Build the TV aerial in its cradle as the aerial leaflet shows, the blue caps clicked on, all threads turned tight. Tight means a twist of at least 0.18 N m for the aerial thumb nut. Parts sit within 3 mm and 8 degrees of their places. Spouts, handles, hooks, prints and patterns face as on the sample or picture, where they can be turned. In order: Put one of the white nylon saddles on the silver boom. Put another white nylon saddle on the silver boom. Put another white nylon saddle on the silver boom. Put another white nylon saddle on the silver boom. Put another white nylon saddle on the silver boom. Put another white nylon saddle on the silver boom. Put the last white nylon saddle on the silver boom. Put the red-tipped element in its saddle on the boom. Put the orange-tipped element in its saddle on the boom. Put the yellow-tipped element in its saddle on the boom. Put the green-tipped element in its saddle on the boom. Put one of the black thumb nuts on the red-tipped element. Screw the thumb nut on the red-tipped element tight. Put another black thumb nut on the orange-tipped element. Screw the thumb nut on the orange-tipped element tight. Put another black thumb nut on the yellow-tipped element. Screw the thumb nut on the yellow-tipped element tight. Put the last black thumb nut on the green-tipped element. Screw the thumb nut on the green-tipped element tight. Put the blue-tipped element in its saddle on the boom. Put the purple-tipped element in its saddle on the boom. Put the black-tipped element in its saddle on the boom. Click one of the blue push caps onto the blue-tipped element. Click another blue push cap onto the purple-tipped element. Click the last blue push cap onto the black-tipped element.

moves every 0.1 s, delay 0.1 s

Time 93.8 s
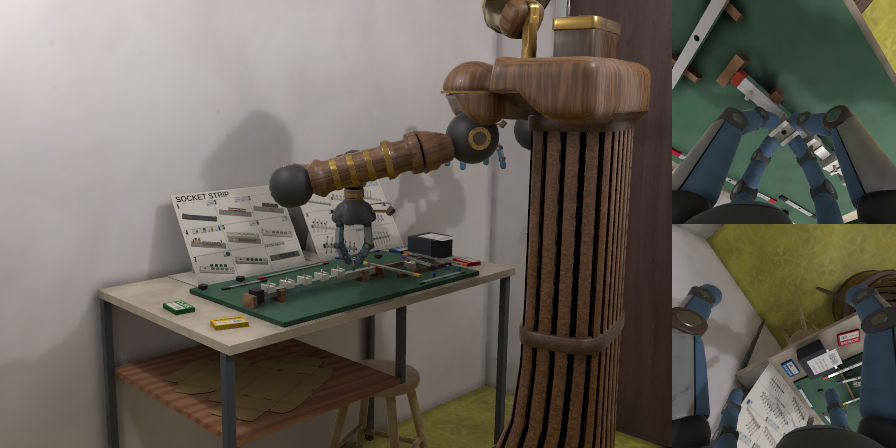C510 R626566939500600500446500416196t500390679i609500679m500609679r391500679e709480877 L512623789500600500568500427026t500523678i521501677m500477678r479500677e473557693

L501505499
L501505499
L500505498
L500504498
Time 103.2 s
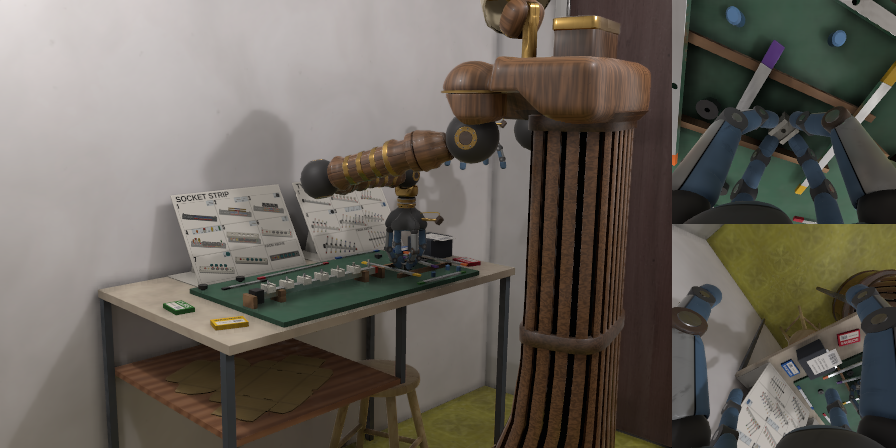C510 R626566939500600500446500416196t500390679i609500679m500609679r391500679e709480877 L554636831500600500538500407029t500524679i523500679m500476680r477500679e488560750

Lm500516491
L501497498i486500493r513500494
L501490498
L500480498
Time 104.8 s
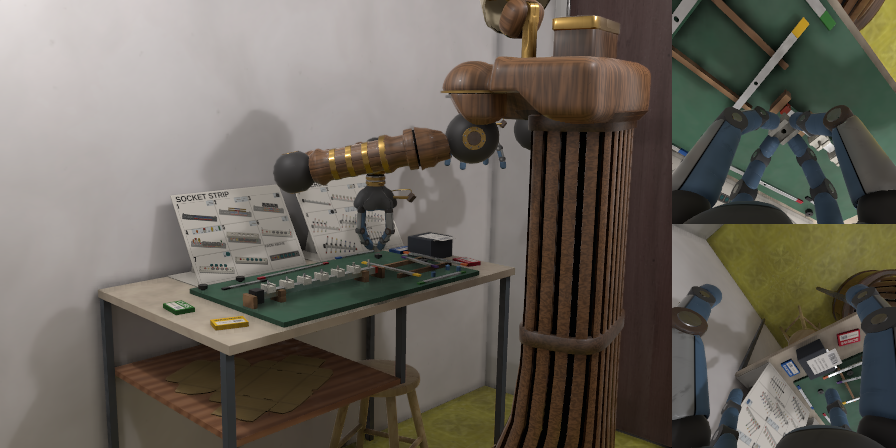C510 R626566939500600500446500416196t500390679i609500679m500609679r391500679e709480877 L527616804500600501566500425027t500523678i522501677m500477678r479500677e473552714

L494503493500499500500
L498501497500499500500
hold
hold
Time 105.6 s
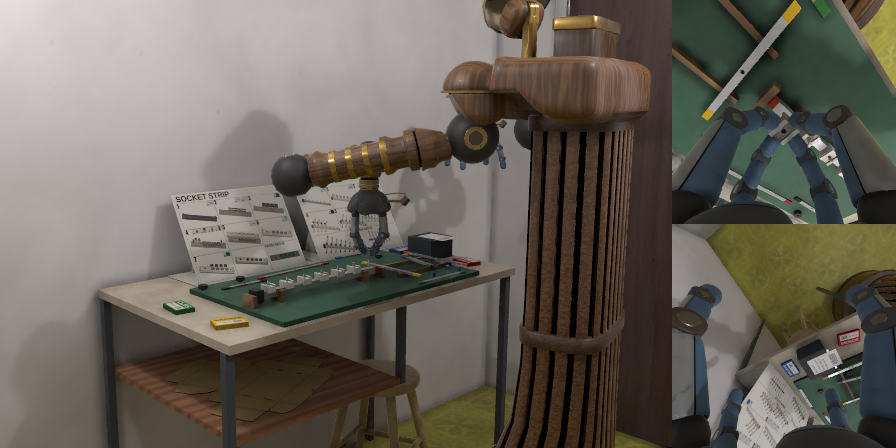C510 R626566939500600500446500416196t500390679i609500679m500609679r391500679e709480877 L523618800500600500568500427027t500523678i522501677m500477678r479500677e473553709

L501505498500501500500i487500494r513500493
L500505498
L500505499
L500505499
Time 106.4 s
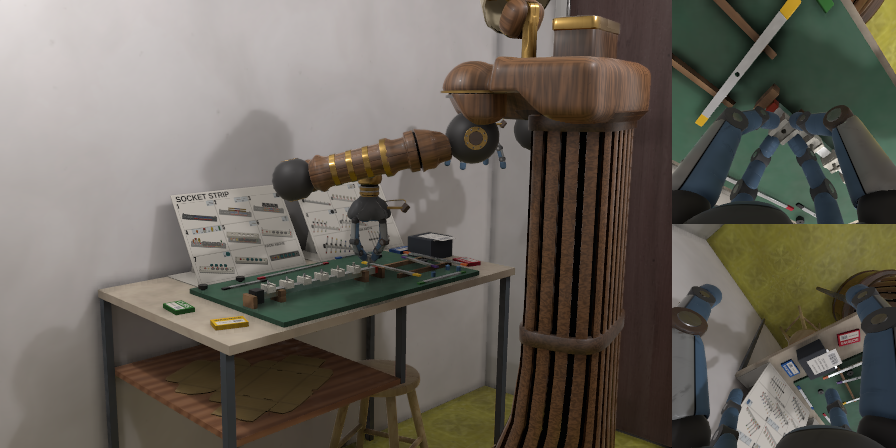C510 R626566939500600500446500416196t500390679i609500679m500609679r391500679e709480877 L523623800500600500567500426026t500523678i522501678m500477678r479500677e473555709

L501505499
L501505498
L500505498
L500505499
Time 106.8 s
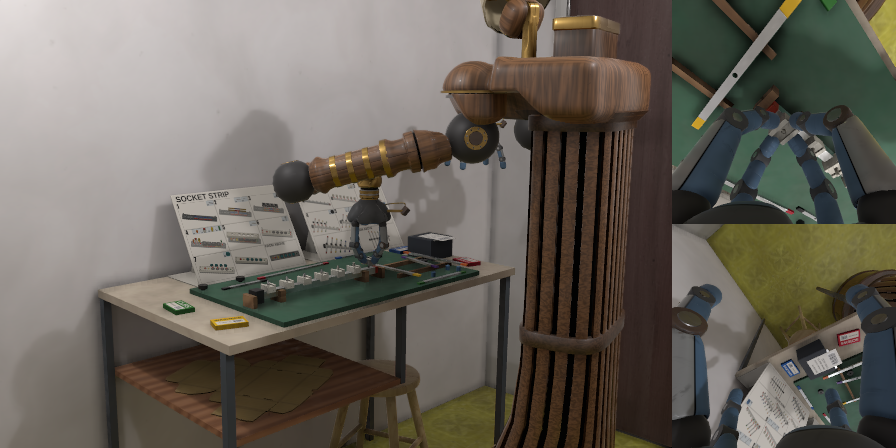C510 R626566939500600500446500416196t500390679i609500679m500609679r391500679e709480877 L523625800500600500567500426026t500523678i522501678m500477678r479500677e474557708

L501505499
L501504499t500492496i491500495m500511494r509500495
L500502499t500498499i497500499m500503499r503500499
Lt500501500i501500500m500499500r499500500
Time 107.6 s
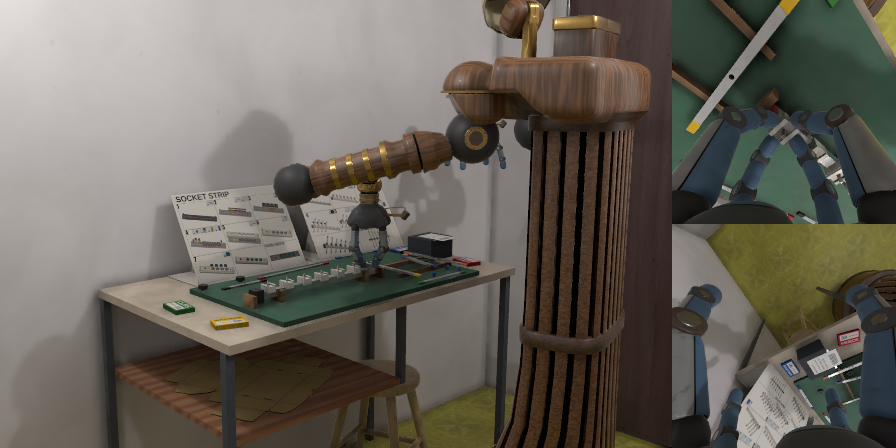C510 R626566939500600500446500416196t500390679i609500679m500609679r391500679e709480877 L523628800500600500567500426031t500526678i524501678m500475678r477500678e474558708

Lt500505500r493500500
Lr494500500
Lr496500501
Li502499500m500499500
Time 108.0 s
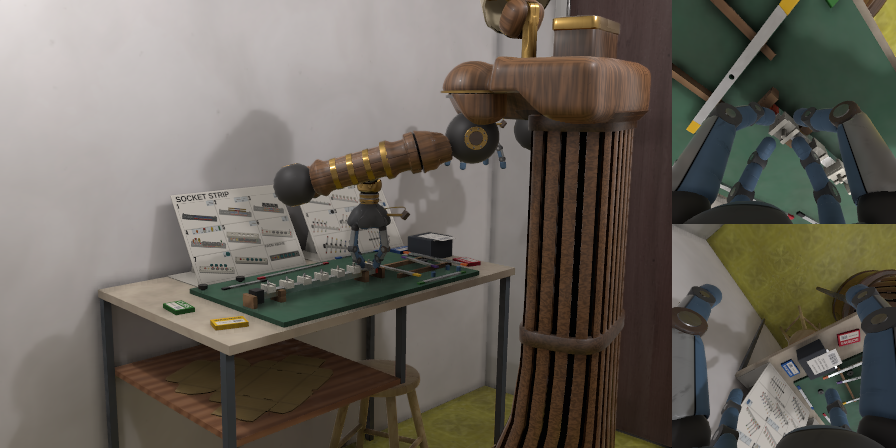C510 R626566939500600500446500416196t500390679i609500679m500609679r391500679e709480877 L523628800500600500567500426042t500531678i530501678m500470678r471500678e474558708

Lt500501501
hold
Lm500499500
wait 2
L500499499
L500496499
L500487499e498491503
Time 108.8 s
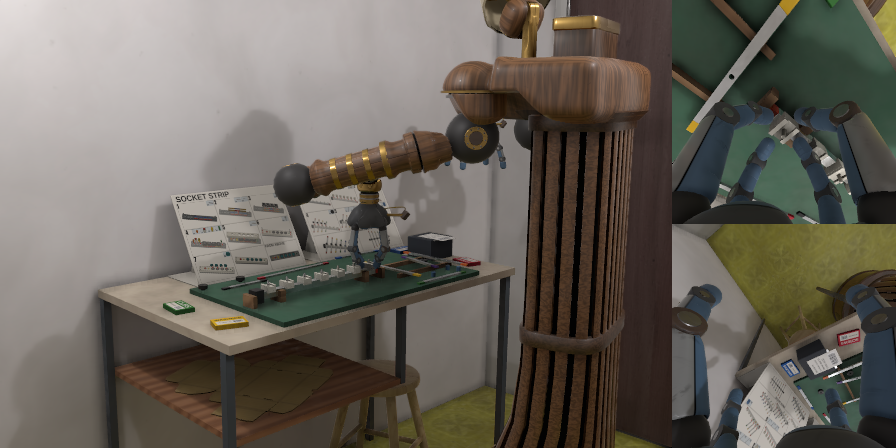C510 R626566939500600500446500416196t500390679i609500679m500609679r391500679e709480877 L523628800500600500567500426044t500532679i532500678m500468678r469500678e474558708

L499478499500499500500t500496499i498500500m500502500r503500500e497486504
L491469503500494500500t500494499i496500500m500504500r504500500e496484502
L481466507500488500500t500495500r504500500e496482502
L468473513500484500500t500496500i496500500m500504500r505500500
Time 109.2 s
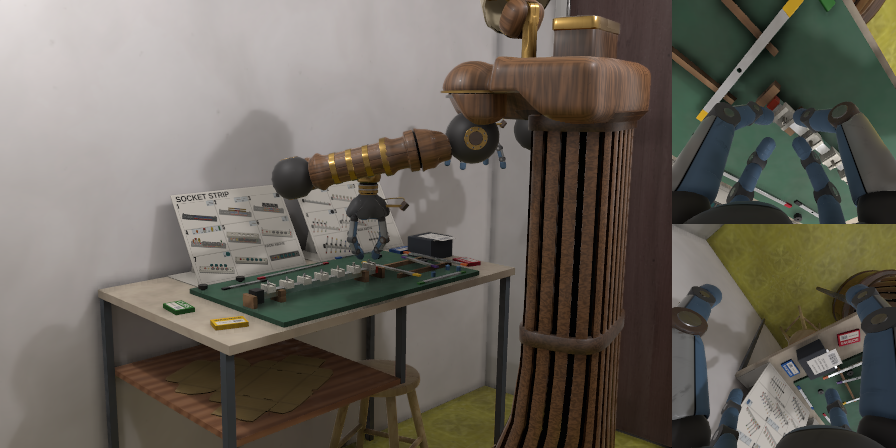C510 R626566939500600500446500416196t500390679i609500679m500609679r391500679e709480877 L521619801500600500570500429040t500529678i530500678m500470679r471500679e473553709

L459484518500482500500i496500500m500504500r503500500
L454492520500481500500t500497499i495500498m500505498r505500498
L453496520500481500500t500489495i485500492m500516492r516500492e500495506
L454499519501482501500t500498499i497500499m500503499r503500499e500495507
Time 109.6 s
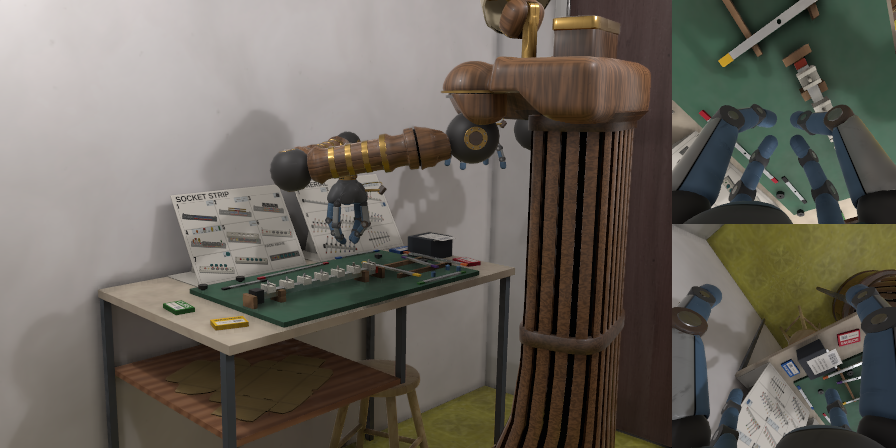C510 R626566939500600500446500416196t500390679i609500679m500609679r391500679e709480877 L504611808500600499586499450030t500525678i526500678m500475678r475500678e472549710

L454500519501482501500t500495497i492500496m500508496r508500496e501497510
L454503520501481501500t500506504i507500505m500492505r491500505e502499514
L454505520501481501500t500505503e503500516
L457508518501483501500m500493504e504502518
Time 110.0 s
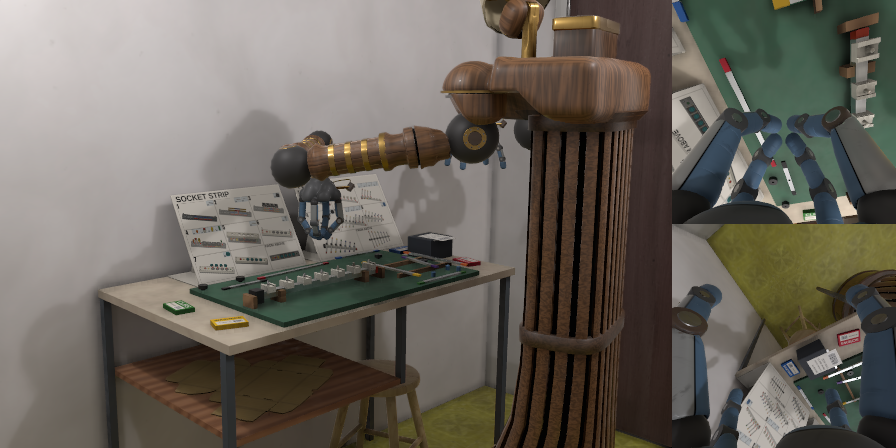C510 R626566939500600500446500416196t500390679i609500679m500609679r391500679e709480877 L486611816501600499596499472017t500519675i518500674m500483674r484500675e472547714

L463509515501485501500e504502517
L473509510501489502500e503502513
L483508506501493502500e502501510
L492504502501496501500e502503506
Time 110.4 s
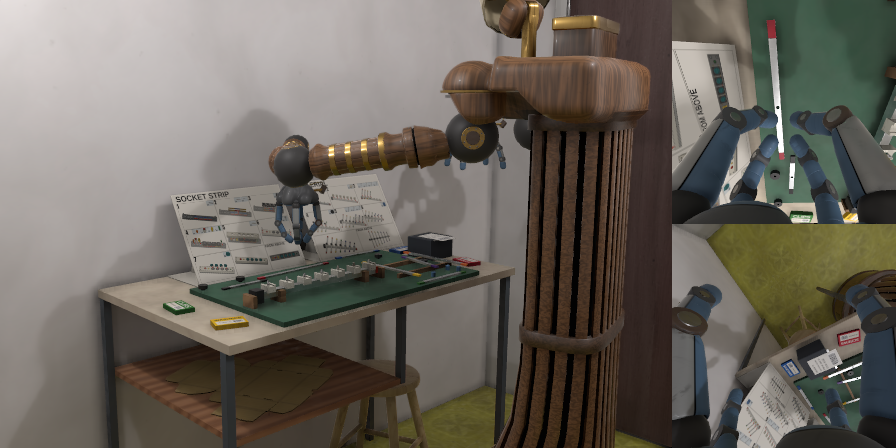C510 R626566940500600500446500416196t500390679i609500679m500609679r391500679e709480877 L467615824501600500600499498029t500524679i524500679m500476679r475500679e474548720

Le501502503
hold
hold
L500509498
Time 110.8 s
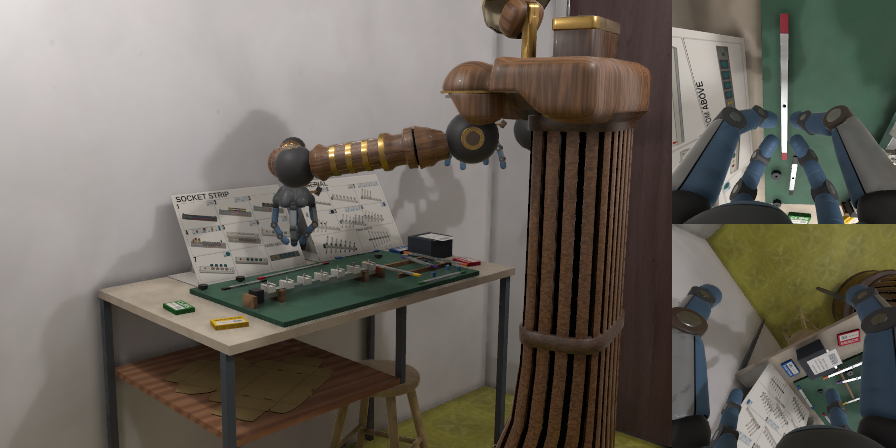C510 R626566939500600500446500416196t500390679i609500679m500609679r391500679e709480877 L465616825500600500600500502029t500524679i524500679m500476679r475500679e474548720

L500521498
L500530498
L501532498e504515503
L501530498
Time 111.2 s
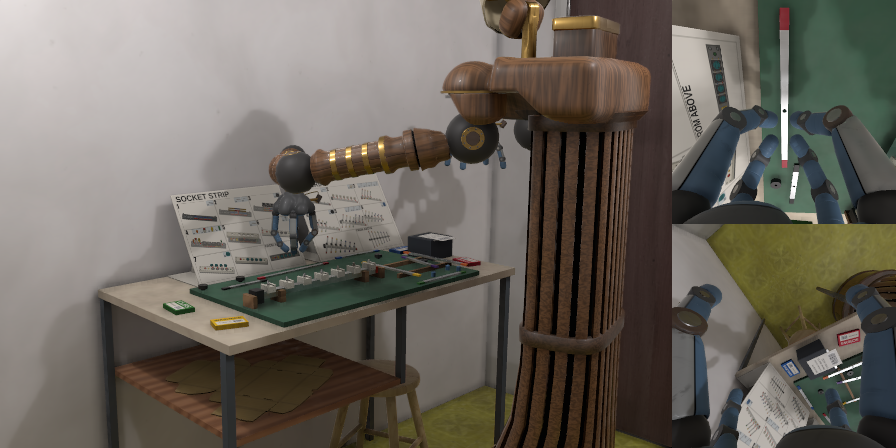C510 R626566939500600500446500416196t500390679i609500679m500609679r391500679e709480877 L465624825500600500600500502029t500524679i524500679m500476679r475500679e475553720

L500523499
L501517498
L500511498t500497500i497500500m500502500r503500500
L500506499t500491500i492500500m500508500r509500500
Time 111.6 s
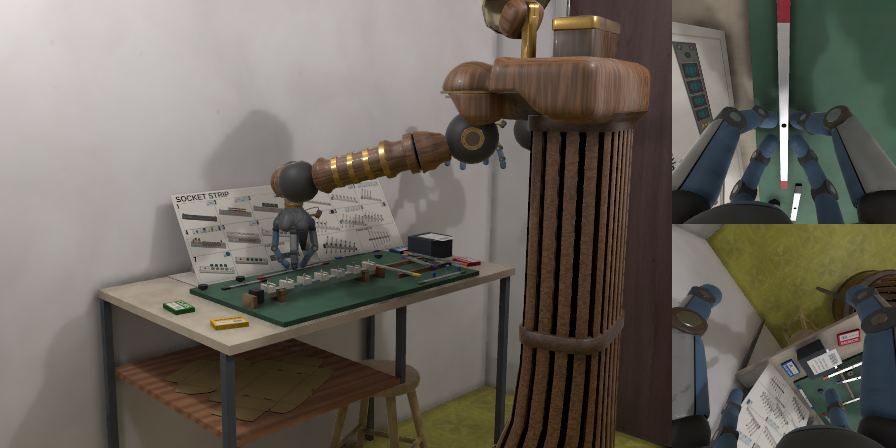C510 R626566939500600500446500416196t500390679i609500679m500609679r391500679e709480877 L465635825500600500600500502029t500524679i524500679m500476679r475500679e476558721

L501502499t500495500i496500500m500504500r505500500
L501500499t500496498i493500497m500507497r507500497
Lt500496497i493500496m500507496r507500495
Li493500497m500507497r507500497
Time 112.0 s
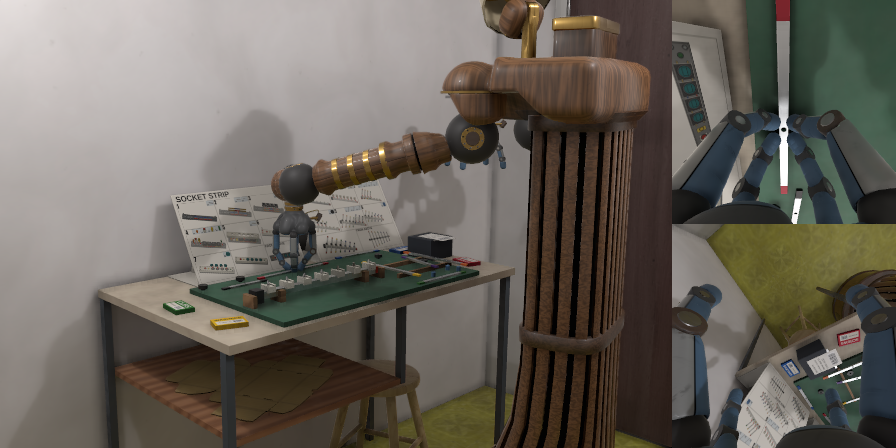C510 R626566939500600500446500416196t500390679i609500679m500609679r391500679e709480877 L465637825500600500600500502017t500518679i519500678m500481678r482500679e476559721

Lt500496498i493501497m500506497r507499497
Lm499506497
hold
L500498498
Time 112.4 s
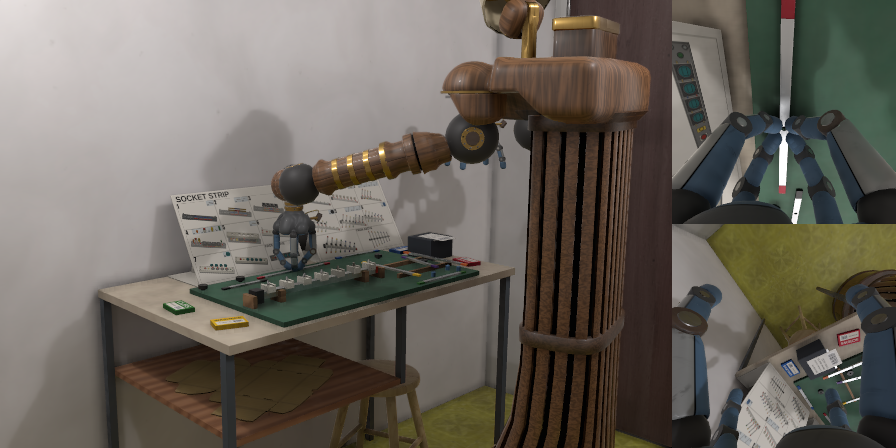C510 R626566939500600500446500416196t500390679i609500679m500609679r391500679e709480877 L465637825500600500600500502012t500516677i515499677m502484677r485502677e477559721

L500489498
L500478498500502500500i495501497e497487502
L500469495500509500500e495481499
L499463490500515500500e494480494
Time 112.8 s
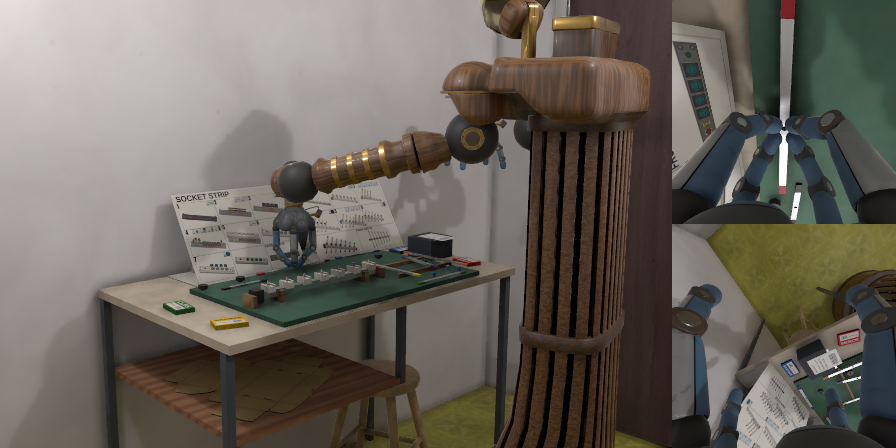C510 R626566939500600500446500416196t500390679i609500679m500609679r391500679e709480877 L465633825500600500600500501012t500516677i515499677m502484677r485502677e476557720

L498464481500518500500e493482486
L496469474500518500500e492483479
L495476467500518500500
L495482463499518500500
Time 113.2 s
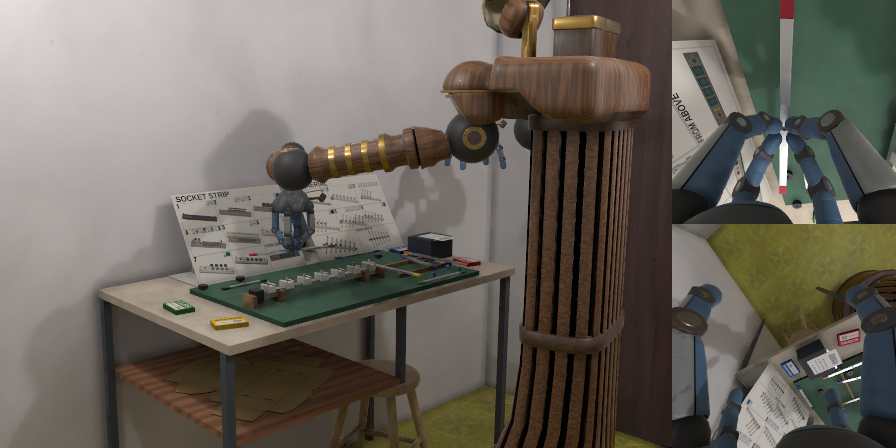C510 R626566940500600500446500416196t500390679i609500679m500609679r391500679e709480877 L464620819499600500598501479012t500516677i515498677m502485677r485502677e472548712

L495487461499518499500
L494492460499519499500e497493467
L494495460500519500500
L495497459500518500500
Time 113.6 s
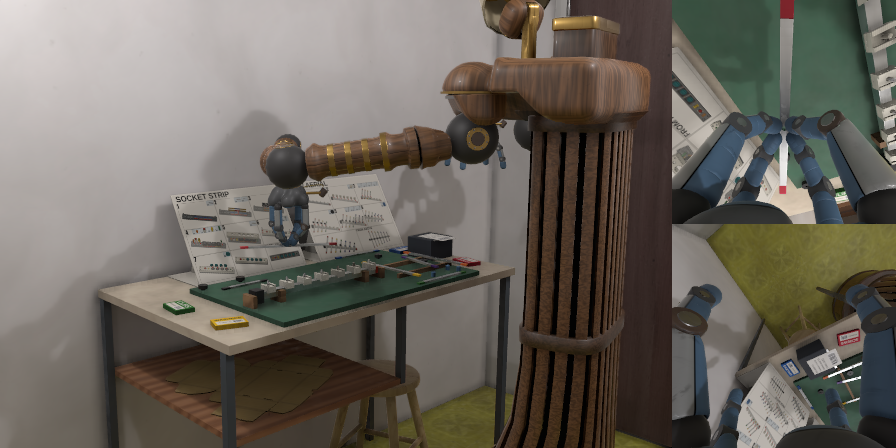C510 R626566939500600500446500416196t500390679i609500679m500609679r391500679e709480877 L462612803500600500588501452012t500516677i515498677m502485677r485502677e470545696

L495499458499518499500
L494500459499518499500e503496466
L494500459499518499500
L494499459499518500500
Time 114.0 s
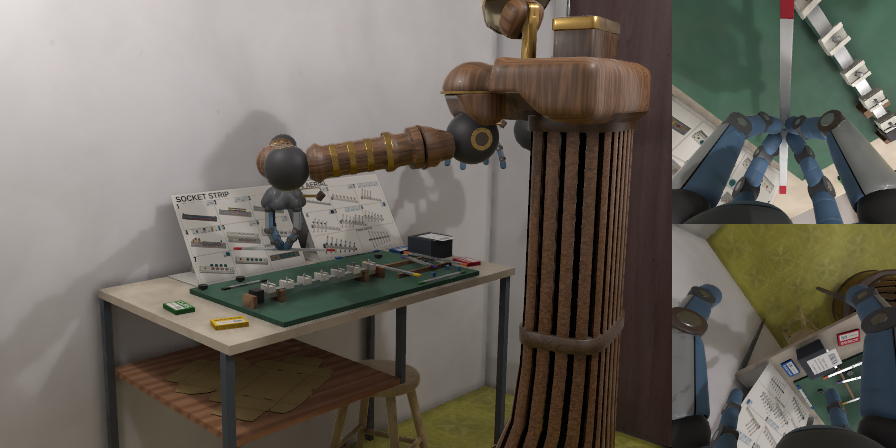C510 R626566939500600500446500416196t500390679i609500679m500609679r391500679e709480877 L460612783500600501568501427012t500516677i515498677m502485677r485502677e472544679

L494500459500518500500
L494500459500518500500e509498464
L494501459500518500500e510496466
L495502459499518500500e511497467
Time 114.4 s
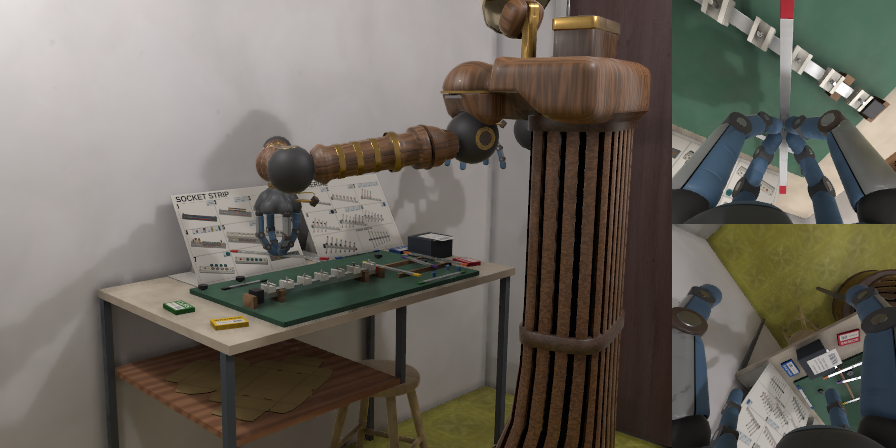C510 R626566939500600500446500416196t500390679i609500679m500609679r391500679e709480877 L457612765500600501545501411012t500516677i515498677m502485677r485502677e476544662

L495503459499518500500e512498468
L494504460499518499500e513498468
L494506461500517499500e514498470
L495508463500516500500e514501474
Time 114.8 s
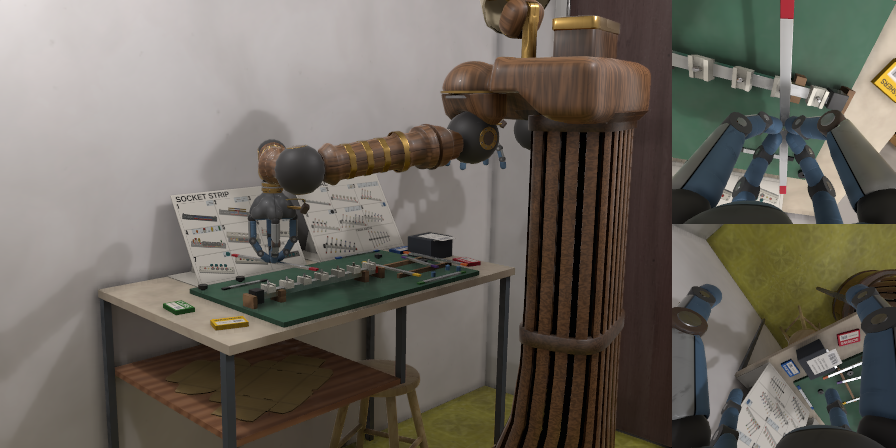C510 R626566939500600500446500416196t500390679i609500679m500609679r391500679e709480877 L455613748500600500518500402012t500516677i515498677m502485677r485502677e482543647

L496507471499513500500e511502480
L498506480499510500500e507502488
L499504490e503501495
L500501497500501500500e500499500
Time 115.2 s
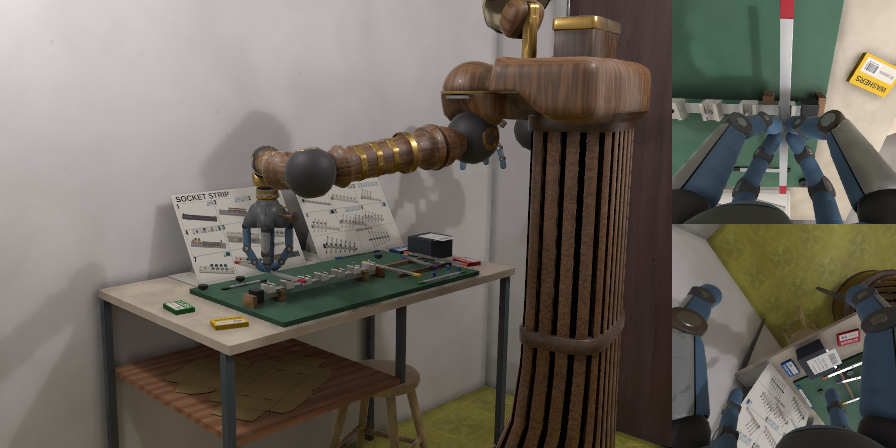C510 R626566939500600500446500416196t500390679i609500679m500609679r391500679e709480877 L453617735500600500498500400012t500516677i515498677m502485677r485502677e487543637

Le499498501
hold
L501499499
hold
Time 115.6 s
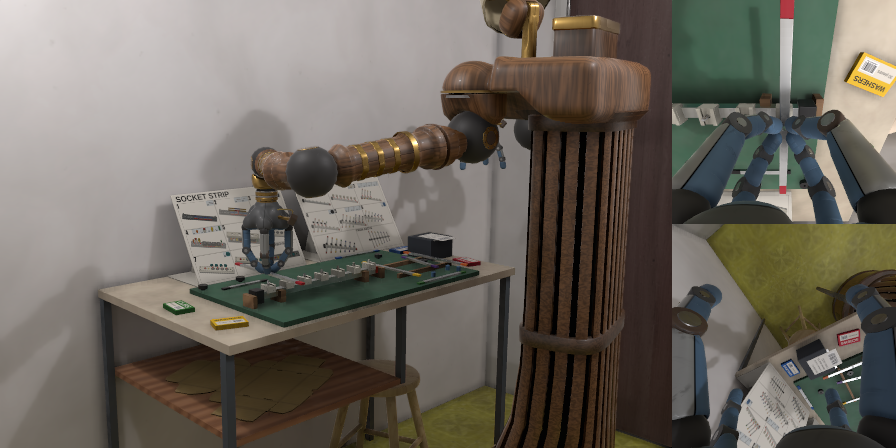C510 R626566939500600500446500416196t500390679i609500679m500609679r391500679e709480877 L453617735500600500497500400012t500516677i515498677m502485677r485502677e488543636

L501501499
L501503499
L501504499
L500505499500499500500
L500505499
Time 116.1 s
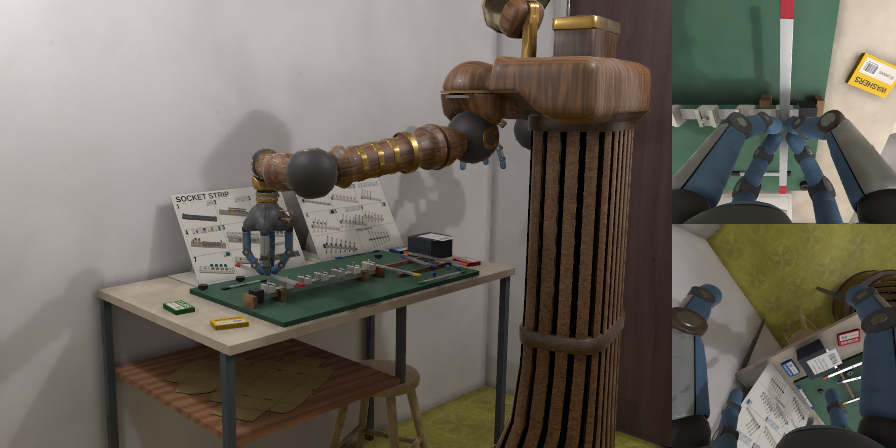C510 R626566939500600500446500416196t500390679i609500679m500609679r391500679e709480877 L453618735500600500497500400012t500516677i515498677m502485677r485502677e488544636

L501505499
L501505499
L500505499
L500505499
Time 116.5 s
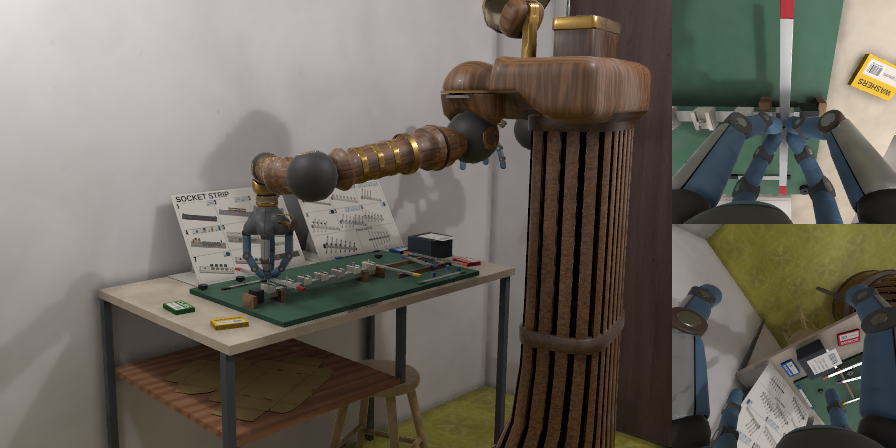C510 R626566939500600500446500416196t500390679i609500679m500609679r391500679e709480877 L453621735500600500498500400012t500516677i515498677m502485677r485502677e488545636

L501505499
L501505499
L501505499
L500503499t500499499i497502498m498504498r504498497
